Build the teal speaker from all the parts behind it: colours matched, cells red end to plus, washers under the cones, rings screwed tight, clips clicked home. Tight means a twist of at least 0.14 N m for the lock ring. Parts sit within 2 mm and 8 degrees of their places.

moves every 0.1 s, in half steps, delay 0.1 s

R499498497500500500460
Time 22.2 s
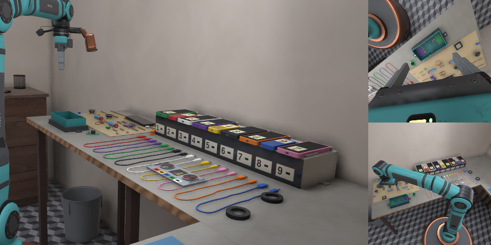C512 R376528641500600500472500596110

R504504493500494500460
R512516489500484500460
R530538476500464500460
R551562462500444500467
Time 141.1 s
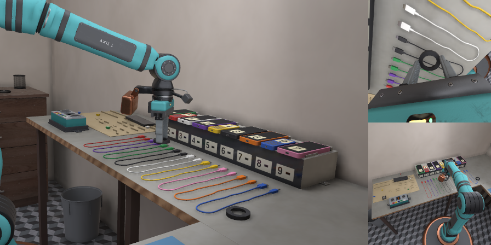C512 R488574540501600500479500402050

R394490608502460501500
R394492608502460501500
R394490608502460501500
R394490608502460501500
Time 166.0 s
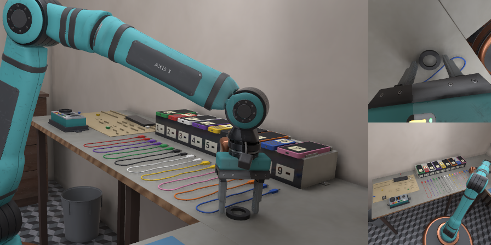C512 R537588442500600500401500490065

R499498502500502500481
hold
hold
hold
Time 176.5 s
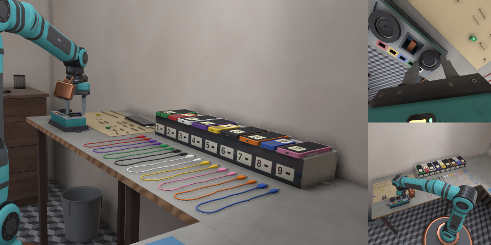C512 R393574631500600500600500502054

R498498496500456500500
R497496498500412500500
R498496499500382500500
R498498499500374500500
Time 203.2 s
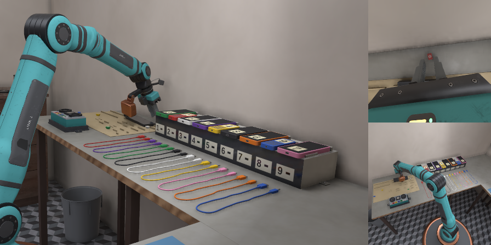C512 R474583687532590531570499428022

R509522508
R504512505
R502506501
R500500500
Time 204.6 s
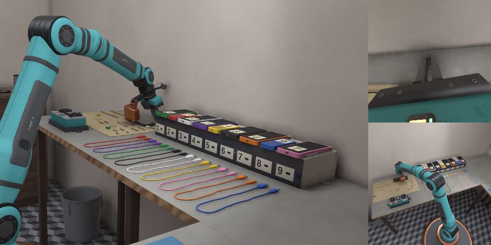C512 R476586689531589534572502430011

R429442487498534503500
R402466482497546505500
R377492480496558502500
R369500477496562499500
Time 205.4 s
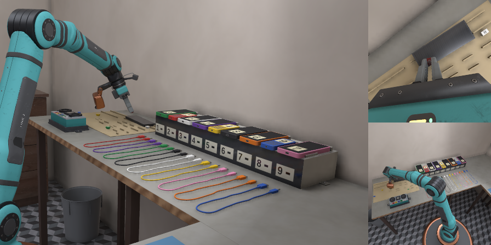C512 R445578684542590512527500404011

R446536488499526497500
R474532493500514500500
R492528497
R497524498
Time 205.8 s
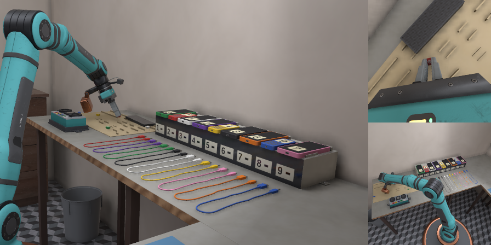C512 R430584681546589501502500400011

R498516499
hold
hold
R499496497
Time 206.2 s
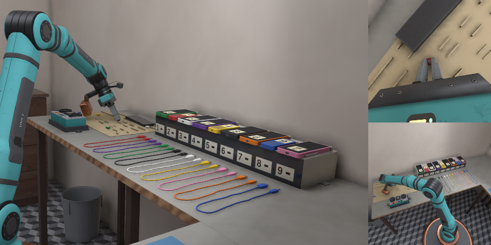C512 R430588681546589501502500400011

hold
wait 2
R499496497500500500510
hold
hold
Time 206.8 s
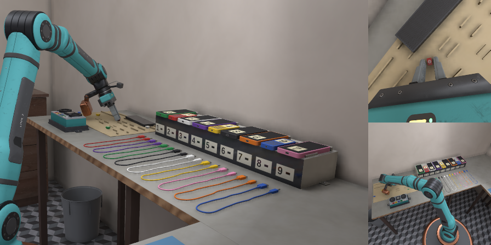C512 R430588681545589501502500400021

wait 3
R491484499
R487470498
R485456497504508501500
R492454497509518504507
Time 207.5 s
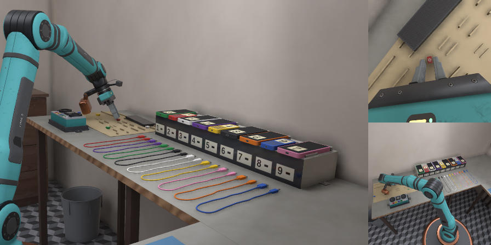C512 R429585681545589501502500400021

R498468496518538512500
R502484497527556520500
R502496497534574525500
R502498497535584527500
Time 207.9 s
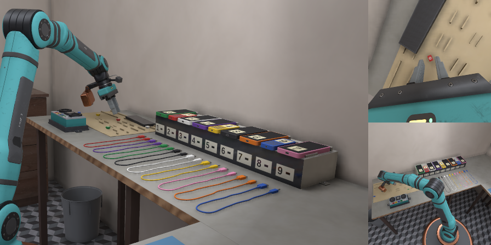C512 R429580681538592501476511404028

R501498496532590528500
R503498495528592530500
R502498494525594531500
R503498495521594530500
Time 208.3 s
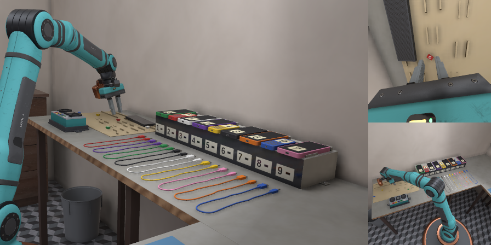C512 R429580681522598503426518436028

R501498496516590530500
R502498497511580527500
R499498497509562520500
R499496497504542512500
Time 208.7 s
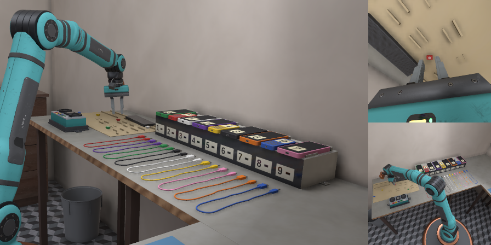C512 R430580680506600505401506486028

R499496497503520507500
R499496497501508503500
hold
hold
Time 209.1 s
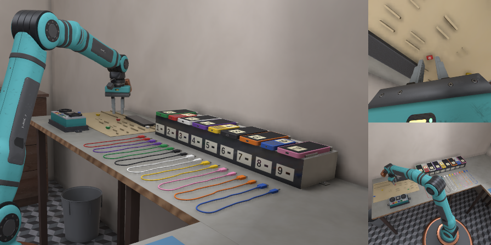C512 R430580680502600506400502500028

hold
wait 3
R500508500494498501500
R502520501491498503500
R502534501491500503500
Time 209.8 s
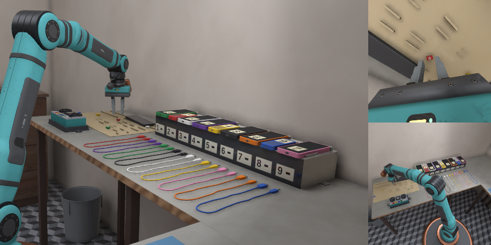C512 R430580680502600505400502500028

R500536500493500503500
R499526497
R498514499
hold
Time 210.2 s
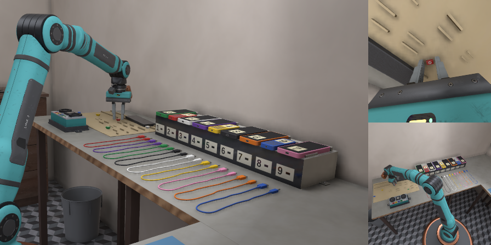C512 R430587680500600500400500499028

hold
R499496497501500498480
hold
hold
hold
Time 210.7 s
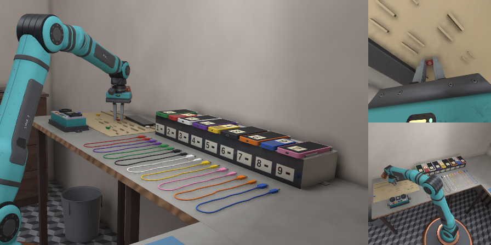C512 R430588680500600500400500499017

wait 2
R497482498
R492466495500504500500
R470442483500512500500
R444432468500524500500
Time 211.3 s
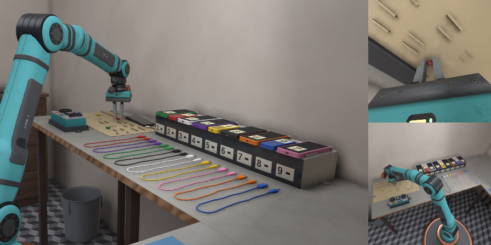C512 R430586680500600500400500500017

R411438449500536500500
R388452437500546500500
R372464429500552500500
R369468427500556500500
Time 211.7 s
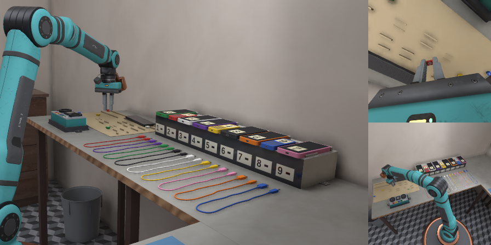C512 R416575673501600500402501520017

R367468425499556502500
R369470427501556503500
R369470427501554503500
R372472429500554500500
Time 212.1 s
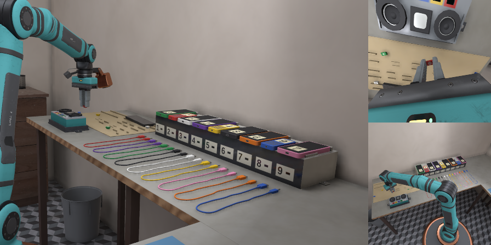C512 R393570660500600500415500552017

R387484436500548500500
R406500446500540500500
R441520466499526502500
R469530482
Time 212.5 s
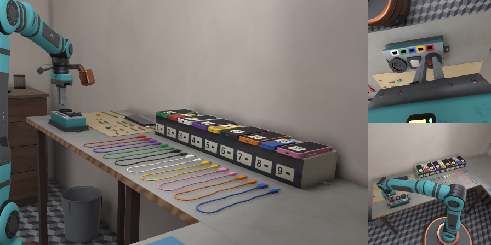C512 R372567648501600501435500576017

R490524493499504502500
hold
hold
hold
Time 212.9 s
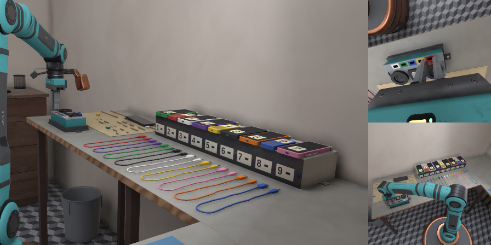C512 R368572646500600500439500579017

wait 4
R498500499503500499500
R498504499507500497500
R498508499512500496500
R499510497518500495500
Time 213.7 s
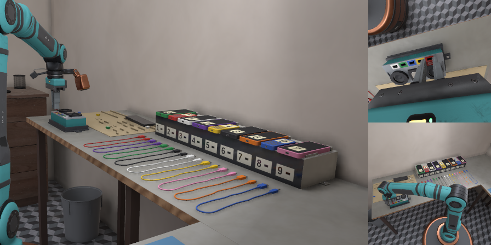C512 R368572646500600501439499579017

R499510497517498496500
R498508499512498496500
R498506499
R498504499
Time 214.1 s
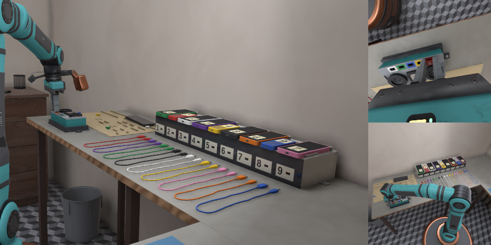C512 R368574646503599510438493578017

hold
R499500494
R498500492
R498500492
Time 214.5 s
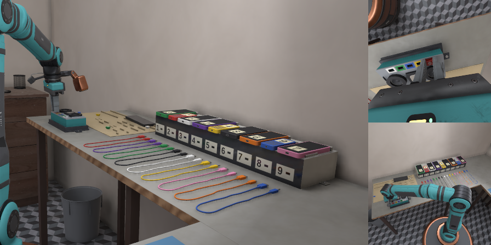C512 R368575646503599511438493578017

R497500493493500503500
R498500496487500506500
R498500499481500507500
R499500502481500507500
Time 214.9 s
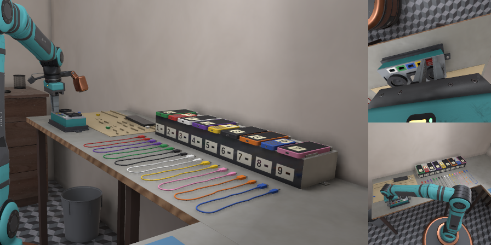C512 R368575646503599510438494579017

hold
hold
hold
R499498497500500500500
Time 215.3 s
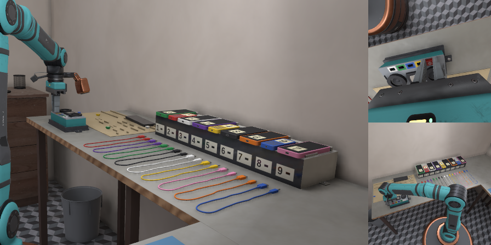C512 R368576646499600500438500579017

hold
R498500499
R498506499
R498516499
R498522499
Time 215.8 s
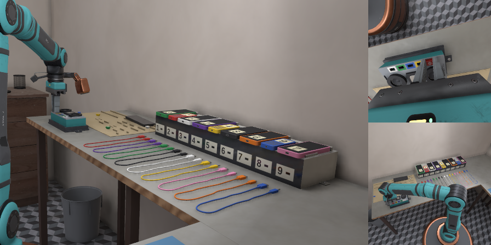C512 R368576646499600500439500579017

R498526499
R498528499
R498526499
R498518499
R498508499
R498500499
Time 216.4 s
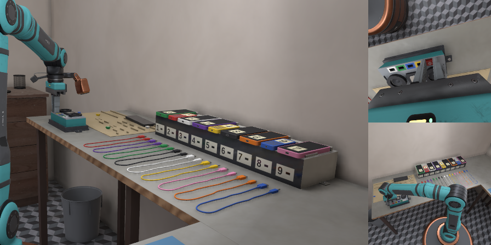C512 R368576646499600500438499579017

R498492499
R498490499
hold
hold
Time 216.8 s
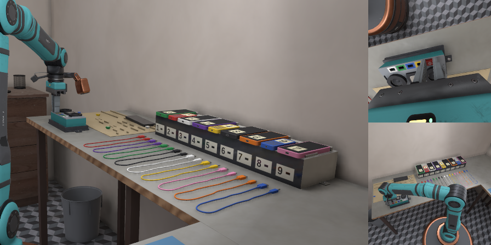C512 R368576646499600500439500579017

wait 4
R498496496
R498500496500500500510
R499500497500500500506
R498500499
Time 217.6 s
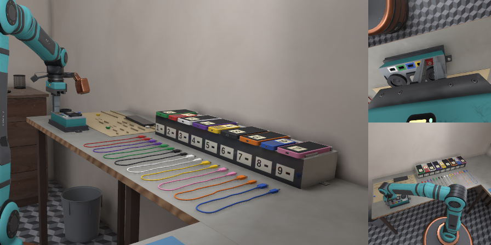C512 R368576646499600500438499579027

hold
hold
hold
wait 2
R501484498
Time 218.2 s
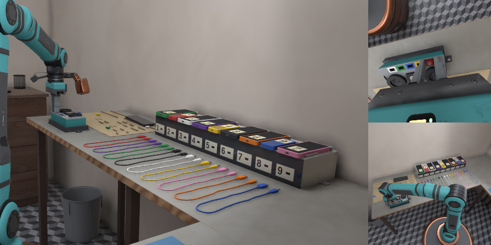C512 R368576646499600500438500579023

R508468498
R533452497501500498500
R562452497502500497500
R597468498503498495500
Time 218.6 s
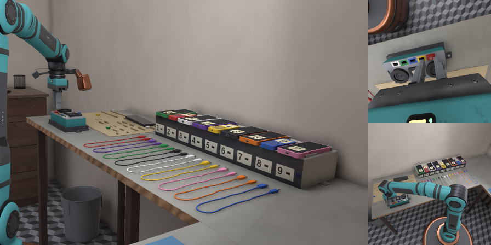C512 R371571646499600500438500579023

R623490499503498495500
R640508498502498494500
R644514498504498493500
R647514498505496492500
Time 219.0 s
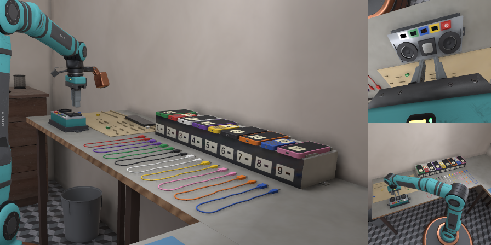C512 R390569646501600502438500578023

R647514498505496492500
R649514499503496492500
R648514501503498492500
R649514499503496492500
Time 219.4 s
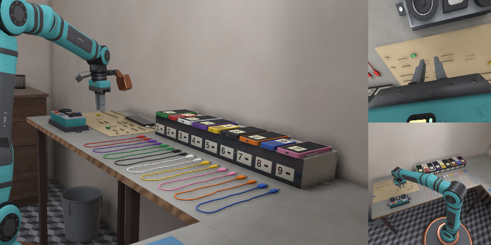C512 R420572647505600504436500577023

R649514499505496492500
R647514498505496492500
R644512498505498492500
R628512497503498492500
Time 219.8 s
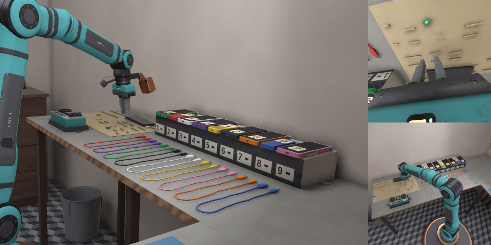C512 R443574647509599507434501575023

R608516499502498494500
R571520501
R539526499
R513518499
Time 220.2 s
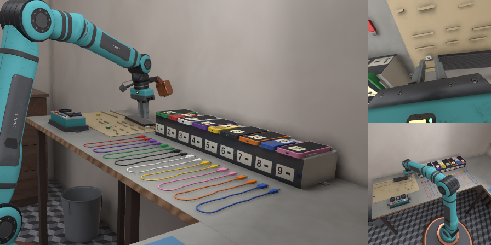C512 R465578647512599508433502575023

R504508498501500498500
hold
hold
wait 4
R498498499499500502505
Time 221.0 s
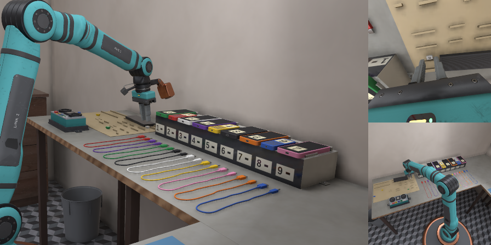C512 R466580647512599509433502575023

R500498500497502505500
R503500502492504512500
R506502502489506517500
R508514503489504517500
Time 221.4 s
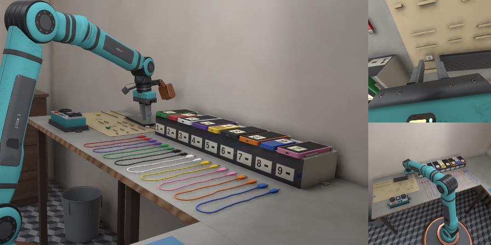C512 R466580647508600506434501576028

R504526501490504515500
R502530501
R498528499
R499518497
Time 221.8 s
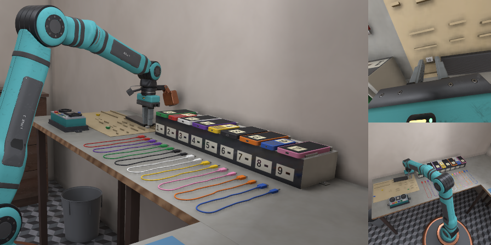C512 R467585648500600500436500577028

R498510496
hold
hold
hold
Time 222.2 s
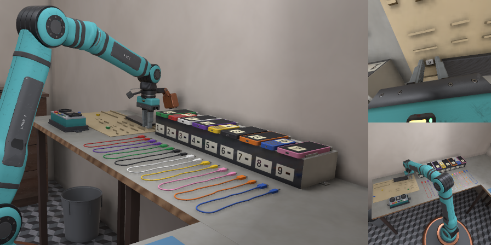C512 R467588648500600500436500577028

R498496499500500500480
hold
hold
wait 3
R499484497
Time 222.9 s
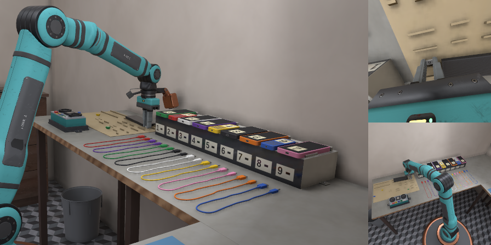C512 R467588648500600500436500577017

R499466497
R497432498
R489410495
R460408488
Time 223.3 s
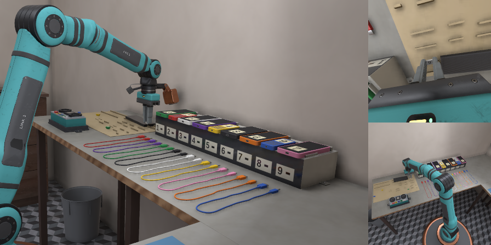C512 R467581648500600500436500577017

R426426478
R393454471
R373476465500502500500
R362492463
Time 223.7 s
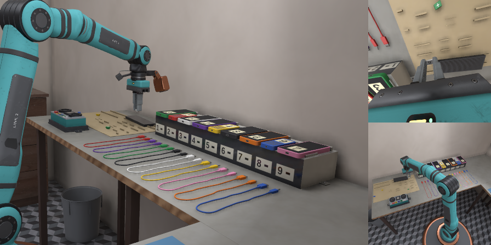C512 R456569645500600500436500577017

R359496460
R359496460
R357496459501502503500
R356498461
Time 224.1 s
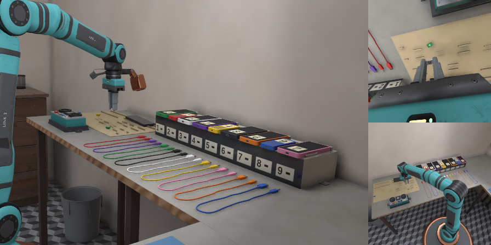C512 R428568637501600500437501578017

R356498461
R356498461500502500500
R360496462
R377498465
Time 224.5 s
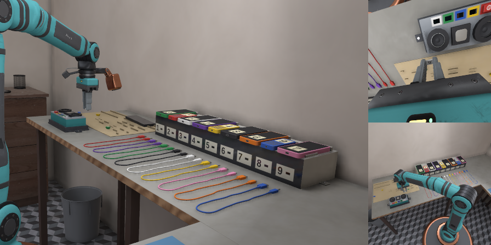C512 R402568631501600500438500578017

R399502472
R431512481
R460520488
R483518494
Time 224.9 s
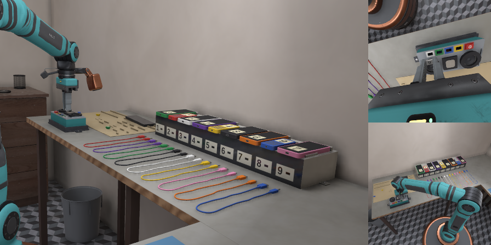C512 R386570626501600500438500579017

hold
hold
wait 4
R498500499503502499500
R498502499506502499500
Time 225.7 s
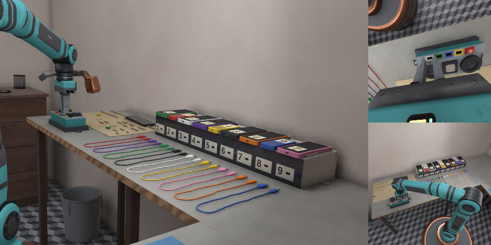C512 R384572626500600500438500579017

R498508499512500496500
R499510497518498495500
R499510497516500494500
R499508497512500496500
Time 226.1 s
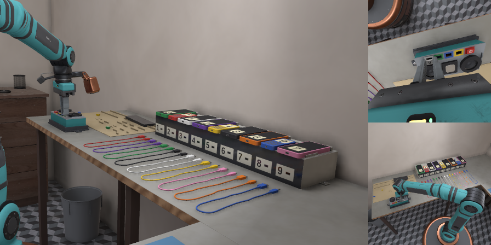C512 R384573626502600507438496578017

hold
R498504499
R498502496
R499502494
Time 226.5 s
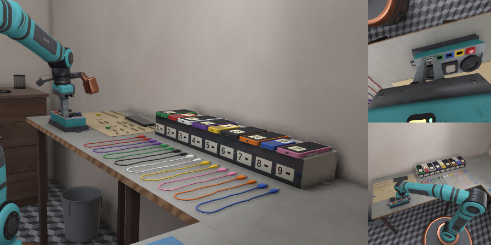C512 R384575626504599511438493578017

R498500492
hold
R499498494493500503500
R498500496487500506500
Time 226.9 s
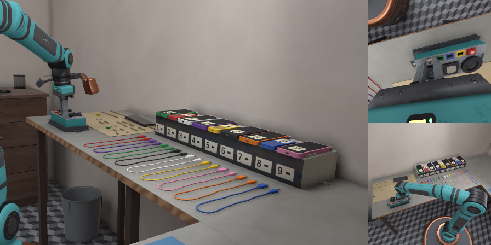C512 R384575625504599511438493578017

R498500499481500507500
R498500499481500507500
R498498499486500503500
R498498499
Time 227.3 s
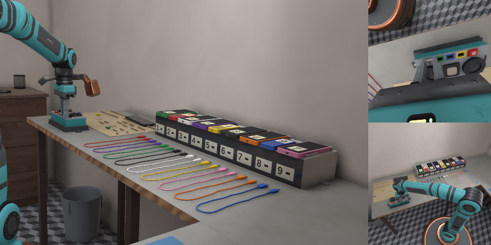C512 R384576625500600501438499579017

hold
hold
R498508499
R498516499
R498524499
